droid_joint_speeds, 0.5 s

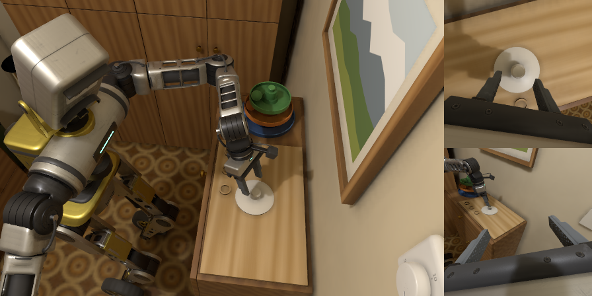R joints 10 59 52 110 117 -90 132, 352 -382 286, 66 71 -25, 73 -53 42, 110. L joints 89 28 -77 100 -104 90 50, 493 57 84, 32 -12 -94, -34 -94 0, 60. Torso joints 384. Base. Camera 522 -406 881, -14 57 -81, 97 26 1

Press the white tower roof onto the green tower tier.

[0.00, 0.00, 0.00, 0.00, 0.00, 0.00, 0.00, 0.00, -0.13, -0.03, -0.09, -0.08, -0.14, -0.14, -0.04, 0.46, 0.000, 0.000, 0.000, 0.000]
